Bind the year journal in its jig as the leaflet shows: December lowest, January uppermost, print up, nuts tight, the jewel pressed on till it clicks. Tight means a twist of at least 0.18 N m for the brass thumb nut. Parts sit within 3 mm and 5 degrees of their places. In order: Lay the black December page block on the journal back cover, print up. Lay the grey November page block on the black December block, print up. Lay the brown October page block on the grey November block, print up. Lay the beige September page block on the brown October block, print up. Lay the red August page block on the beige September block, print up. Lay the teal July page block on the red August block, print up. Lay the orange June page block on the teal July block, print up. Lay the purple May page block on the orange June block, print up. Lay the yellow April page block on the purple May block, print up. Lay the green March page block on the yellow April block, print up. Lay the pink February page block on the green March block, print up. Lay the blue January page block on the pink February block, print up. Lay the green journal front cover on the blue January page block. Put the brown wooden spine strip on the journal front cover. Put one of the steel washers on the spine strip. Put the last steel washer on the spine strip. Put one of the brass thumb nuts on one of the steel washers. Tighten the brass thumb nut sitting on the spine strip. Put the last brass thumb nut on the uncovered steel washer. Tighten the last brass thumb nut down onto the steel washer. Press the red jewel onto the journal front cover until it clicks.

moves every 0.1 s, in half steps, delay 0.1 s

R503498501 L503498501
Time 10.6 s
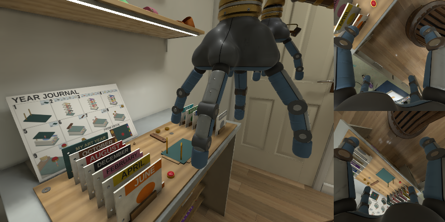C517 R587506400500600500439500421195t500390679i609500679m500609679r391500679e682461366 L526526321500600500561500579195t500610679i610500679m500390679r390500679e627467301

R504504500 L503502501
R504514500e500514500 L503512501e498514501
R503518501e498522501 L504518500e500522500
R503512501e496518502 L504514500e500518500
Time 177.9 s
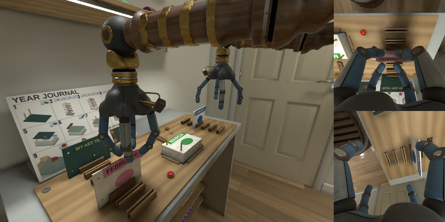C517 R564542442500600500520500598177t500401679i599500679m500599679r401500679e643470374 L474553348500600500511500401042t500531679i531500678m500470678r470500679e560469290

hold
R503500501 L502500499
hold
hold
hold
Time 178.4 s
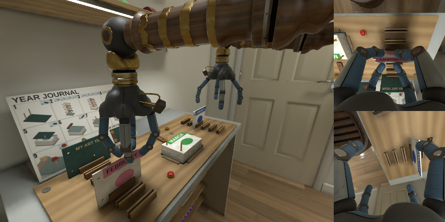C517 R564542442500600500520500598177t500401679i599500679m500599679r401500679e643470374 L474553347500600500511500401042t500531679i531500678m500469678r469500679e560469290

L484500495500498500500t500495500i496500500m500504500r505500500
L466504491
L461512491t500495500i496500500m500504500r506500500
L468522492t500495500i496500500m500504500r506500500
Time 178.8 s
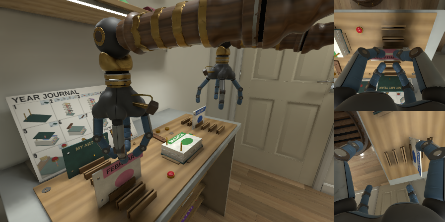C517 R564542442500600500520500598177t500401679i599500679m500599679r401500679e643470374 L469554346500600500512500401034t500526679i528500679m500472678r473500679e558469292

L481528494t500495500i496500500m500504500r506500500
L495530496501500502500t500495500i495500500m500504500r506500499
L504518498t500495500i495500500m500504500r506500499
R500498496 Lt500495500i495500500m500505500r505500500
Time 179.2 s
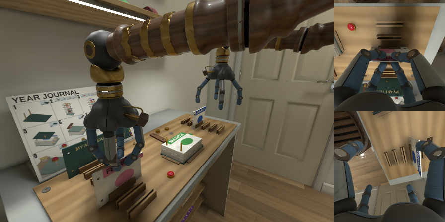C517 R564542442500600500520500598177t500401679i599500679m500599679r401500679e643470374 L465561346500600500512500401024t500520679i523500679m500477679r480500679e554468295

R489496483501498502500 L502500499t500495500i495500500m500505500r505500500
R477494469502494504500 L502500499t500495500i495500500m500505500r505500500
R466492457501492506500 L502500499t500495500i495500500m500505500r505500500
R458492452502490508500 L502500499t500500499i495500500m500505500r501500500
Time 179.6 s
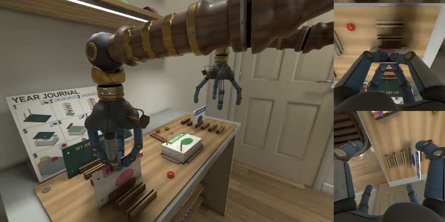C517 R560541438498600501517499599178t500401679i599500679m500599679r401500679e644470373 L465561346500600500512500401012t500515679i517500679m500482679r485499679e554468295

R457492450503490510500 Lt500501499i494500500m500505500r500501499
R459492449503490510500 L502496499t500499499i499500499m500501499r503501498
R458492447504488512500 L502478499t500492497i493500495m500507495r510501495
R458492447506484515500 L505458502t500487494i486499491m501515491r518501491
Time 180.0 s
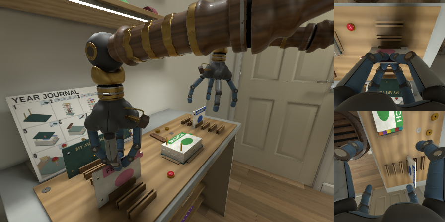C517 R550539427492600503510498600178t500401679i599500679m500599679r401500679e645470371 L465561346500600500512500401010t500515679i514500679m499485679r486499679e554468295

R462492450508476523500 L517440516t500485492i480499488m501520488r522501487
R467492454509468529500e531496452 L534430529r521502487
R477496465511462533500 L550432543499498498500i483499489
R484496474513462536500 L560440557499492494500m501518489r521503487
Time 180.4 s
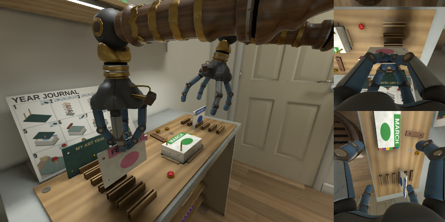C517 R541538417474596505490492599178t500401679i599500679m500599679r401500679e650470363 L470547350499600500512500401005t500511678i512501678m499487678r488498679e557469293

R491498482511462537500 L562454569498480488500
R494500489511460537500 L564468577496470480500
R496502493513460536500 L562480582495460473500
R497502495513462536500 L560488583496454471500e475484568
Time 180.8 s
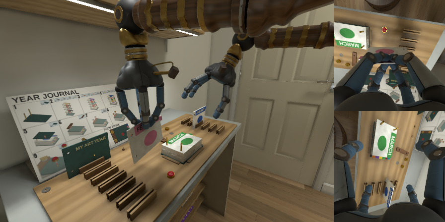C517 R537537412448586501465478591178t500401679i599500679m500599679r401500679e658468354 L484539365510600499529496404005t500511678i512501677m499487678r488498679e557468297

R500500496513462536500 L560490583495452469500e477482567
R498500496513462536500 L565488583495452469500e478480561
R494502494513462536500 L561488581495454469500i483498490r520504487
R489504492512462535500 L561488581496454471500
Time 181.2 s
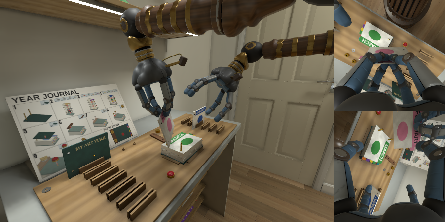C517 R535537411429570491449458575178t500401679i599500679m500599679r401500679e664467352 L498536383531595502559482421005t500511678i512501677m499487678r488498679e552465310

R477504492511464533500 L559490577497454472500
R467504488509470529500 L554490571498458474500
R466506487504482516500 L542492553498468479500
R468504487 L528494535499478485500
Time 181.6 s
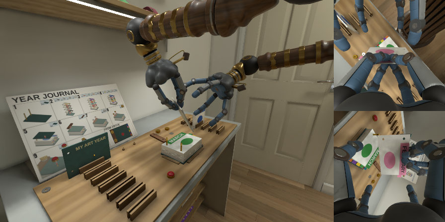C517 R529538409419554477444441558178t500401679i599500679m500599679r401500679e662468359 L510534400547588511575467443005t500511678i512501678m499487678r488498678e551462319

R481502490 L515496515501488493500t499487492i483497489r520505487
R494500494
L503498496502498499500
R503498496501500502500
